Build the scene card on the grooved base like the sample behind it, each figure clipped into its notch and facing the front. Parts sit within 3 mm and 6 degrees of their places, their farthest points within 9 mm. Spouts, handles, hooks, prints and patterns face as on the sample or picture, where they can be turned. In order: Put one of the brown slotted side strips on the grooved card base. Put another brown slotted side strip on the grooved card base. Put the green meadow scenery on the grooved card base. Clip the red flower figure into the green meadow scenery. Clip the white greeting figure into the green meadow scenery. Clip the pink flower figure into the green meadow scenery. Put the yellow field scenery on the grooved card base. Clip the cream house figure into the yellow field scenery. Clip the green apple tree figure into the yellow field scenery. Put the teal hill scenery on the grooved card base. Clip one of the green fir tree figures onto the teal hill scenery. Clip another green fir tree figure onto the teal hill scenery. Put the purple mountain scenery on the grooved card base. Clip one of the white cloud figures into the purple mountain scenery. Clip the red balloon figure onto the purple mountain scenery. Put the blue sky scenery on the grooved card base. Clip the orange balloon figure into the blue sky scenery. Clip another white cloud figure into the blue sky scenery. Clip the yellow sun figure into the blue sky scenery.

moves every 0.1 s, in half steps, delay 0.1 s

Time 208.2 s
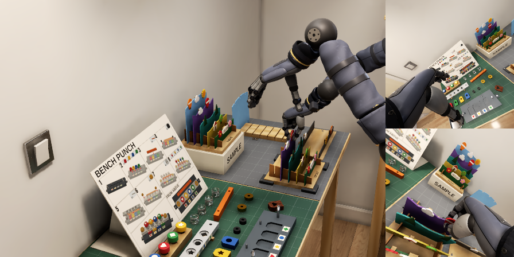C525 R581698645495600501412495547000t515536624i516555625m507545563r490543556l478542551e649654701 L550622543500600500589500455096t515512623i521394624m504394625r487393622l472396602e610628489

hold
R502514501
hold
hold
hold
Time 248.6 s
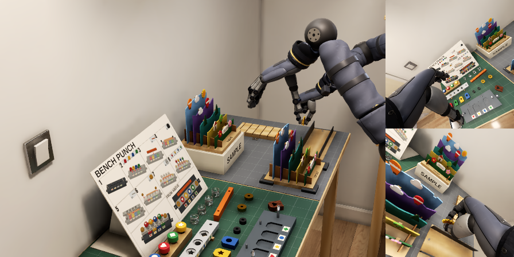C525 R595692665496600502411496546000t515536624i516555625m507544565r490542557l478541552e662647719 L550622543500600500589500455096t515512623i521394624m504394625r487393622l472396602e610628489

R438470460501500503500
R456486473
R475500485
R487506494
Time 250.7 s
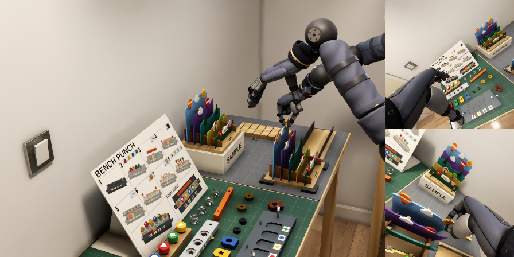C525 R578689655497600502413497548000t515536624i516555625m507545563r490543556l478541551e649647708 L550622543500600500589500455096t515512623i521394624m504394625r487393622l472396602e610628489

hold
hold
hold
hold
R500502500t503515495i502486495m500500499
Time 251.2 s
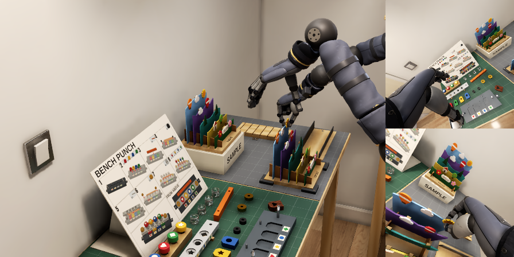C525 R578689655497600502413497548000t515536624i516555625m507545563r490543556l478541551e649648708 L550622543500600500589500455096t515512623i521394624m504394625r487393622l472396602e610629489

R501500498
hold
R501504498t503515495i503485494
R500512500
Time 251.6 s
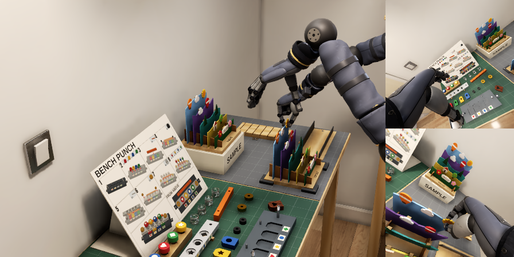C525 R578689655497600502413497548000t515536624i516555625m507545563r490543556l478541551e649648708 L550622543500600500589500455096t515512623i521394624m504394625r487393622l472396602e610629489

R500518500e500502500
R501520498e500502500
R500520500
hold
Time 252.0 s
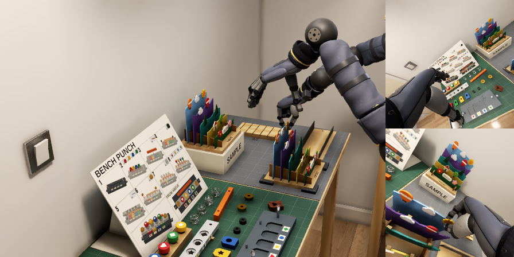C525 R578691655497600502413496548000t515536624i517555625m507545563r490543556l478541551e649648708 L550622543500600500589500455096t515512623i521394624m504394625r487393622l472396602e610629489

hold
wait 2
R502508501t501508498i500492498
R502502501t500501500i500500501
R500502500t500498500i500501500
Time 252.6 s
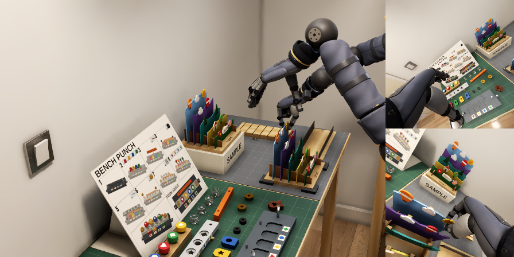C525 R578691655496600502413496548000t515537624i517556626m507545563r490543556l478541551e649648708 L550622543500600500589500455096t515512623i521394624m504394625r487393622l472396602e610629489

R500502500t500497500i500502499
R500492500t500496500i500503499
R500478500t500495500i499507499m500500502r500499502l500500502
R500464500t500497500m500497504r500497503l500499504
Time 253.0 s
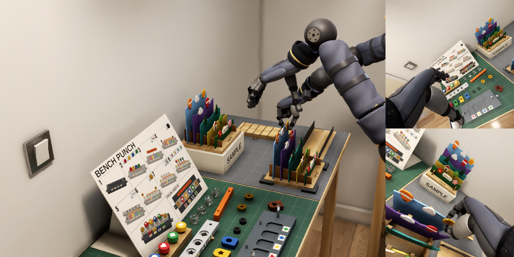C525 R578691655497600502413497548003t515533624i517558626m507545562r490543556l478541551e649648708 L550622543500600500589500455096t515512623i521394624m504394625r487393622l472396602e610629489

R500460500t500498500i499504500m500500505r500498506l500499503
R500466500m500500504r500499504l501498503
R500474500i499500500m499502505l501499503
R502486501m500500506r500500502l501499503
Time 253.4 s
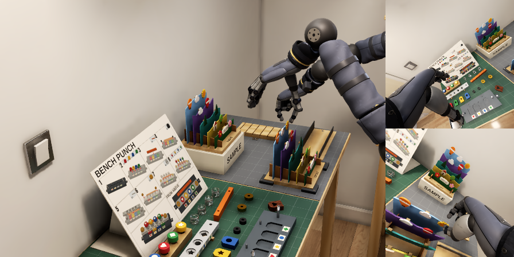C525 R578684655497600502413497548009t515530624i516564625m507544567r490540561l478540555e648645709 L550622543500600500589500455096t515512623i521394624m504394625r487393622l472396602e610628489

R502496501r500500502
Rm500499503r500500502l500500502
Rr500500502
R500498500t500494500i500505500r500500502
R502484501t500487500i500512500
